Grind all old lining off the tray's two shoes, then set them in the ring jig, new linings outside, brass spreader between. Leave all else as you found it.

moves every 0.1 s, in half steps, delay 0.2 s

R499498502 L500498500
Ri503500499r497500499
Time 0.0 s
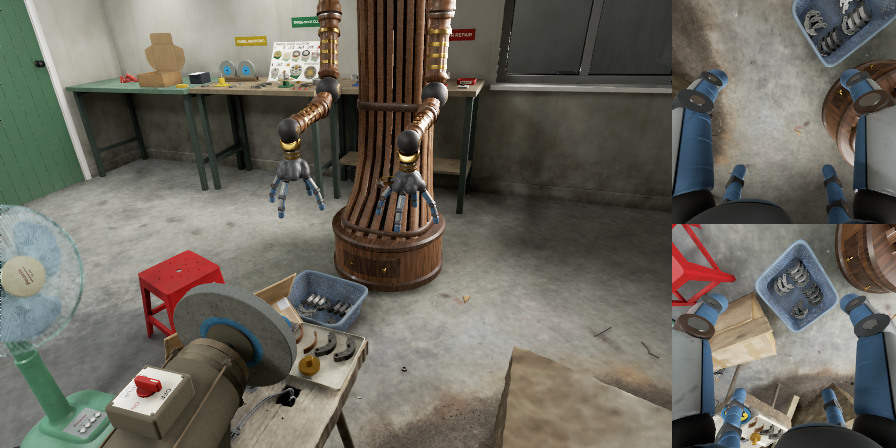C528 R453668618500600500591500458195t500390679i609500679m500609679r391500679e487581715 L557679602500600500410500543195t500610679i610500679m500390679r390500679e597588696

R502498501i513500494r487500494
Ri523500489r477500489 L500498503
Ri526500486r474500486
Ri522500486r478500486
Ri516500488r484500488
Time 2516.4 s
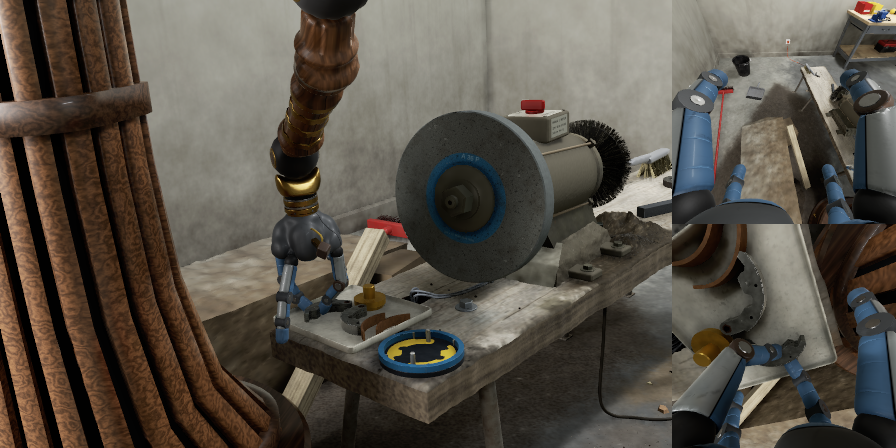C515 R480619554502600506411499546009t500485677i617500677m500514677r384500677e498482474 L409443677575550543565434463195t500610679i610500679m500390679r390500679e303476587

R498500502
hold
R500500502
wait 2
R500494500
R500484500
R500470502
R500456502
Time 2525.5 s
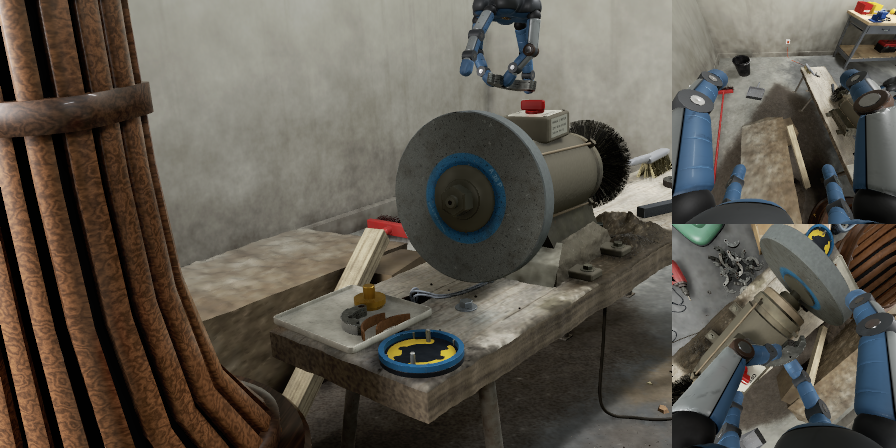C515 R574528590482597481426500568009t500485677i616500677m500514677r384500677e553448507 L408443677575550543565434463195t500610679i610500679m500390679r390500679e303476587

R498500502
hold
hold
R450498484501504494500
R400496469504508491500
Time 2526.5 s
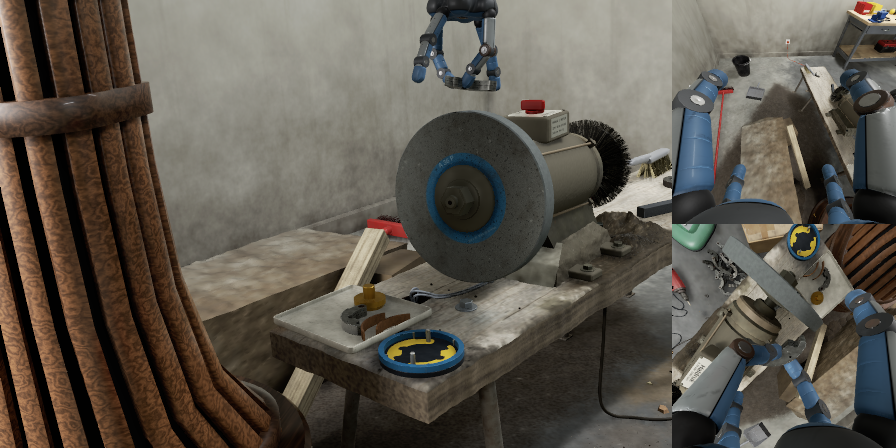C515 R548527581490599487432502573009t500485677i616500677m500514677r384500677e541459487 L408443677575550543565434463195t500610679i610500679m500390679r390500679e303476587

R384514469503516493500e449528445
R397538484504520491500
R414564500504526491500
R427578510504530491500
R436576514504528491500
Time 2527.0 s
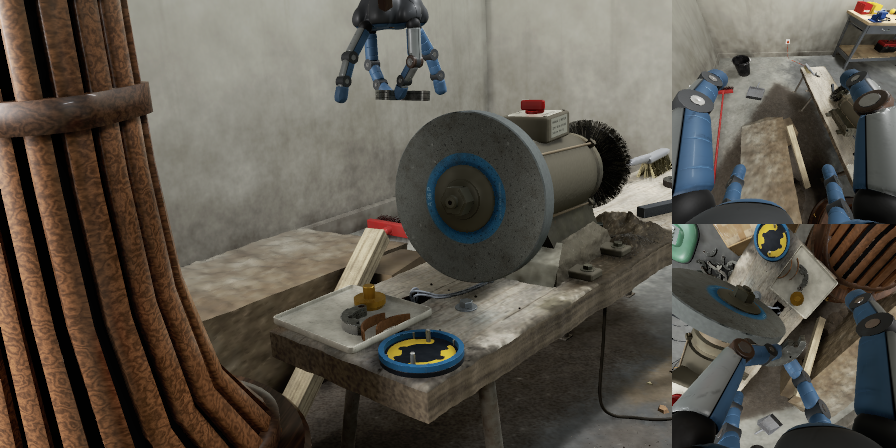C515 R518532574499600494445504583009t500485677i616500677m500514677r384500677e527468477 L408443677575550543565434463195t500610679i610500679m500390679r390500679e303476587

R459548511503518494500
hold
R500502500
hold
hold
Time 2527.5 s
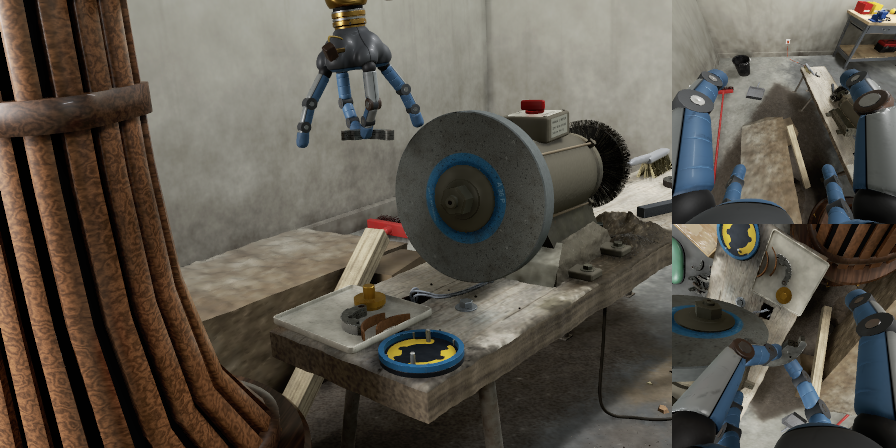C515 R508545576503600497460504592009t500485677i616500677m500514677r384500677e519473477 L409443677575550543565434463195t500610679i610500679m500390679r390500679e303476587

hold
hold
hold
hold
R518516493496490501500
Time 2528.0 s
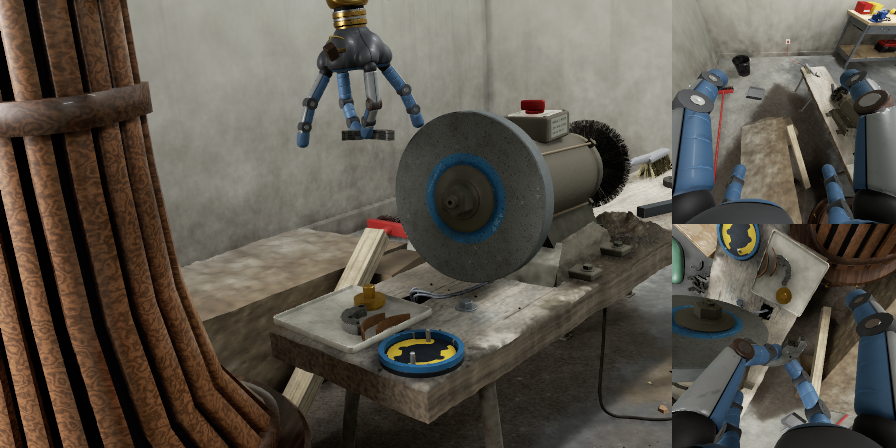C515 R508545576503600497460504591009t500485677i616500677m500514677r384500677e520473477 L409443677575550543565434463195t500610679i610500679m500390679r390500679e303476587

R536532484491478504500e536474491
R542536482491476504500
R540532485493480503500
R529526487
R520518492
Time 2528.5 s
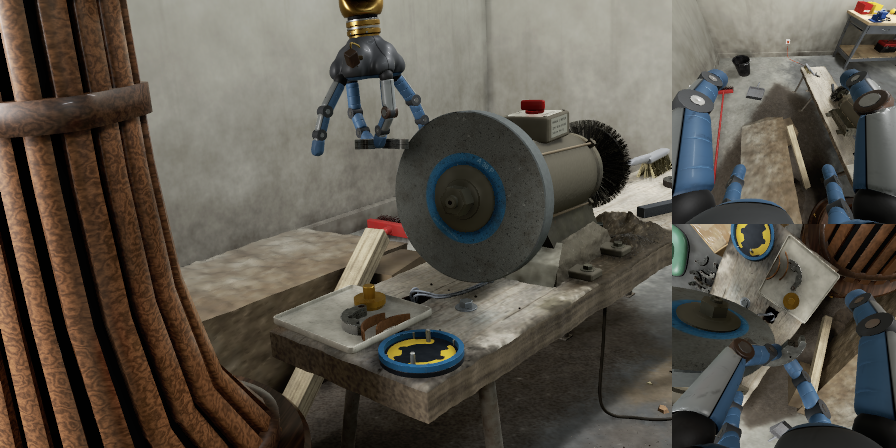C515 R515551572501600492447508584009t500485677i616500677m500514677r384500677e526469477 L409443677575550543565434463195t500610679i610500679m500390679r390500679e303476587

R509508496500500500500
R502502500
hold
hold
hold
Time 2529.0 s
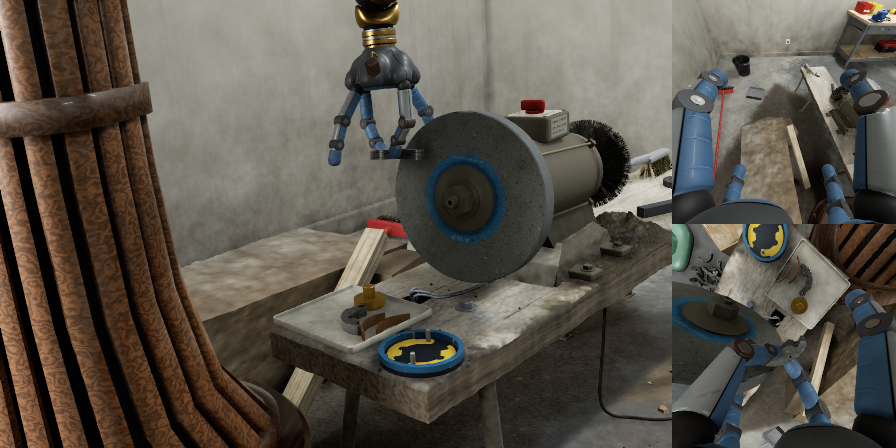C515 R519554570501600491445508583009t500485677i616500677m500514677r384500677e527468476 L409443677575550543565434463195t500610679i610500679m500390679r390500679e303476587

hold
hold
hold
hold
R500502502
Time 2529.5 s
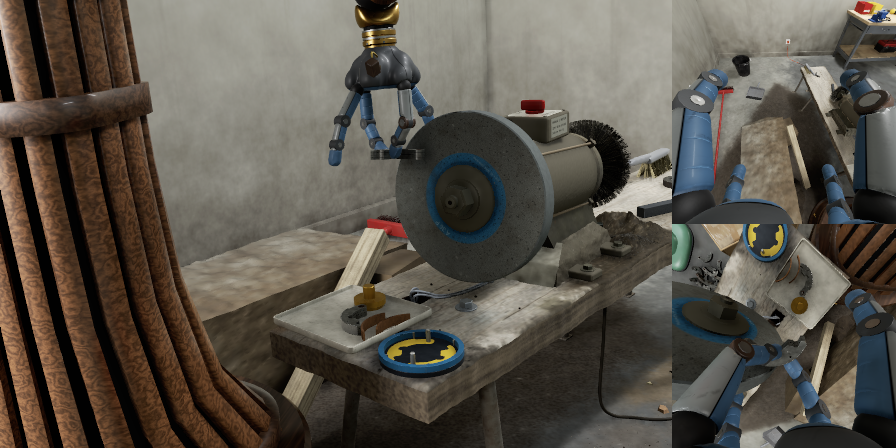C515 R519554570501600491445508583009t500485677i616500677m500514677r384500677e527468476 L409443677575550543565434463195t500610679i610500679m500390679r390500679e303476587

hold
hold
hold
R503498507493500507500
R506498509486500511500
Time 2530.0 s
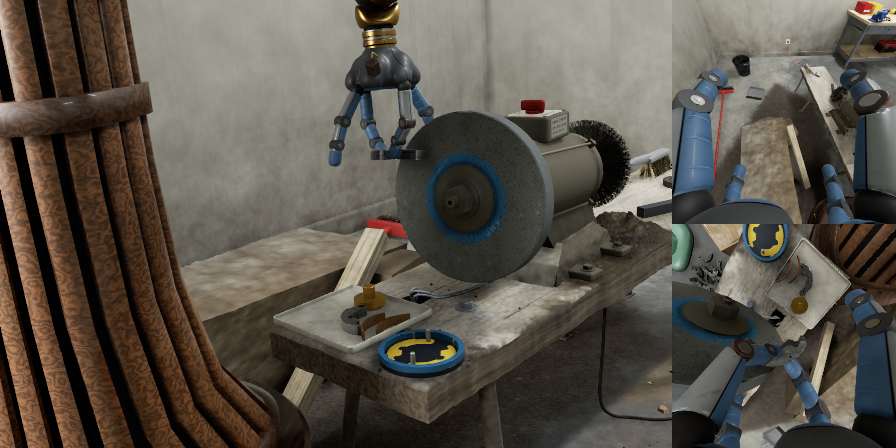C515 R519554570501600491445508583009t500485677i616500677m500514677r384500677e527468476 L409443677575550543565434463195t500610679i610500679m500390679r390500679e303476587

R504498509488500508500
R503500507
hold
R499502504
R501502506
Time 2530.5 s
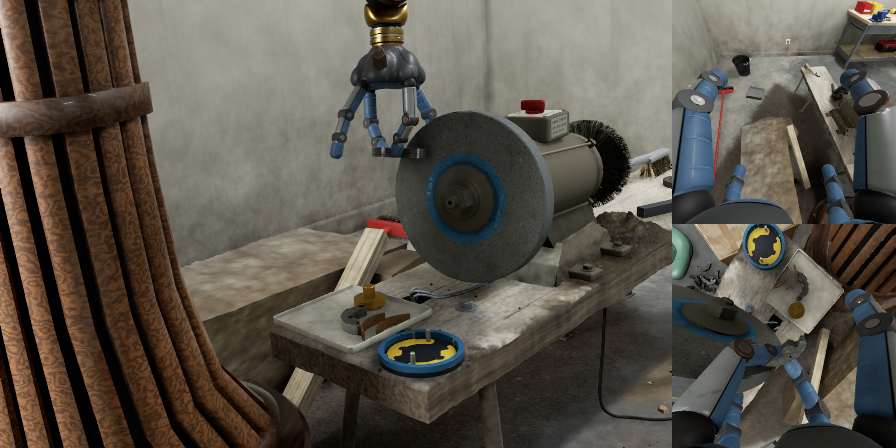C515 R520553571495599484444511582009t500485677i616500677m500514677r384500677e528469481 L409443677575550543565434463195t500610679i610500679m500390679r390500679e303476587

hold
R501500504
R501500504
R501502506
R501502506
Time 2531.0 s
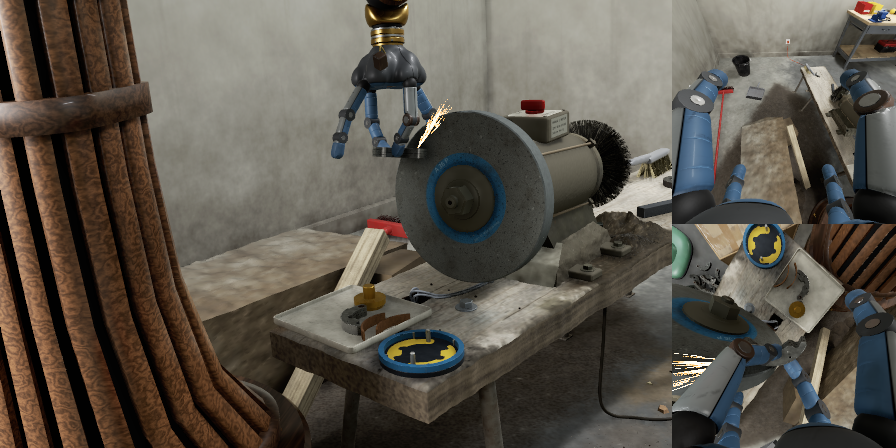C515 R520553571495599484444511582009t500485677i616500677m499514677r384500677e528469482 L409443677575550543565434463195t500610679i610500679m500390679r390500679e303476587

hold
Rm502476484
hold
hold
hold
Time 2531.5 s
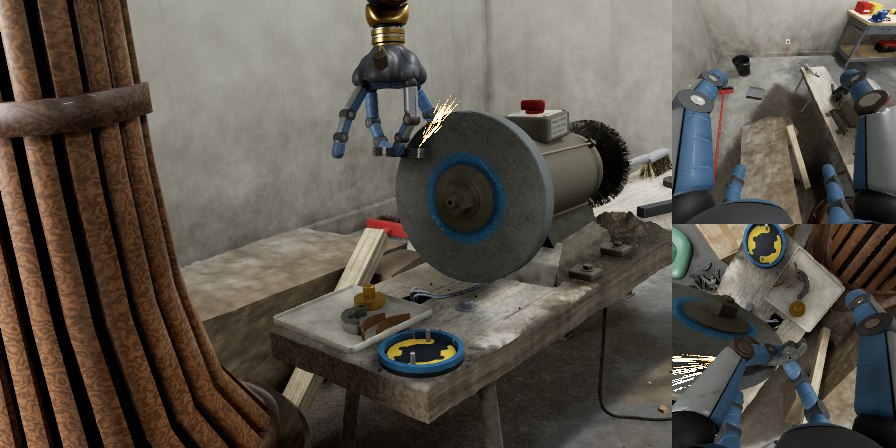C515 R520554572495599484444511582009t500485677i616500677m498514677r384500677e527469482 L409443677575550543565434463195t500610679i610500679m500390679r390500679e303476587

hold
hold
hold
hold
Rm503477485
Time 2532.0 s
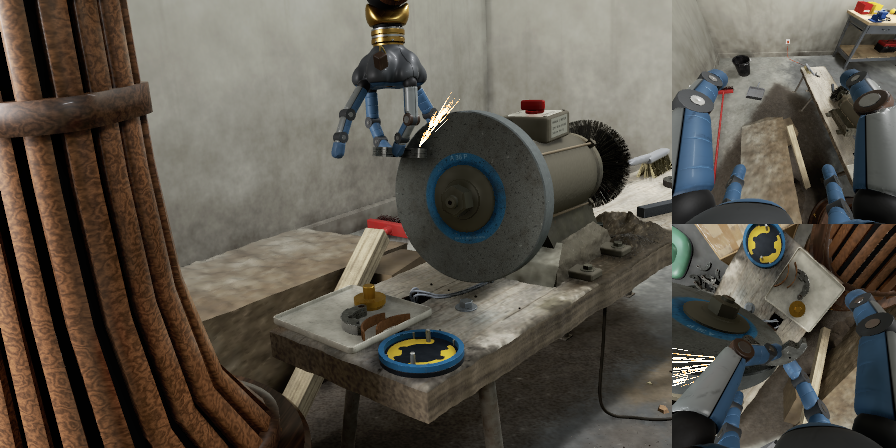C515 R520554572495599484444511582009t500485677i616500677m498514677r384500677e527469482 L409443677575550543565434463195t500610679i610500679m500390679r390500679e303476587

R501502504502500498500
R501502506505504497500
R499502506505506495500
hold
hold
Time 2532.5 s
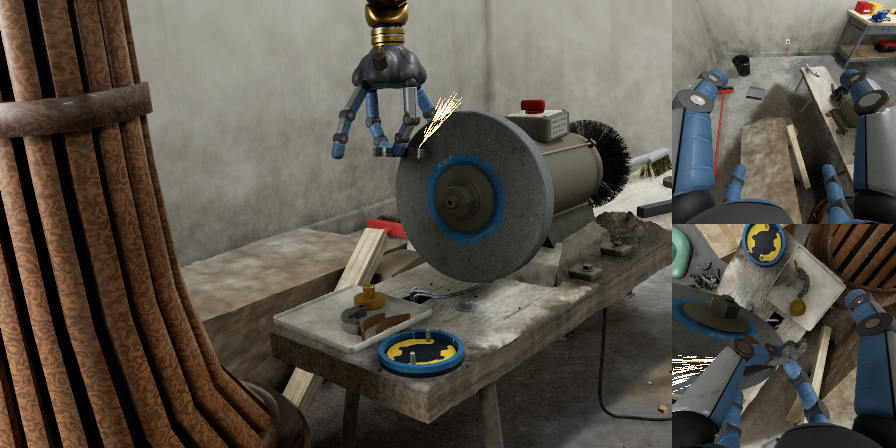C515 R520554572496599486447510584009t500485677i616500677m498514677r384500677e526470481 L409443677575550543565434463195t500610679i610500679m500390679r390500679e303476587

R501502504
hold
hold
Rt499517490m504478486
hold
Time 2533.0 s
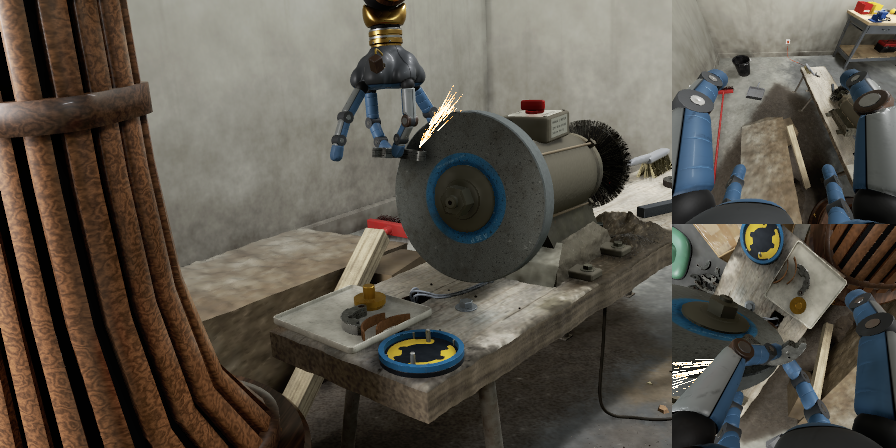C515 R520554572498599487448510585009t500484678i616500677m498512676r384500677e526470480 L409443677575550543565434463195t500610679i610500679m500390679r390500679e303476587

hold
hold
hold
R499502504492498500500
R497504506487496504500t499518489m504479486
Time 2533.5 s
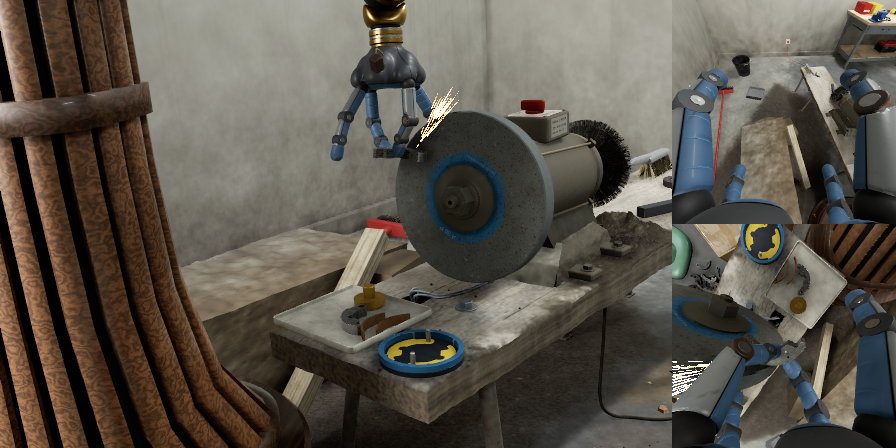C515 R520554572497599487447510585009t500484678i616500677m499512676r384500677e526470481 L408443677575550543565434463195t500610679i610500679m500390679r390500679e303476587

R497504506489496502500
R499502504
Rt499519488m504480487
hold
hold
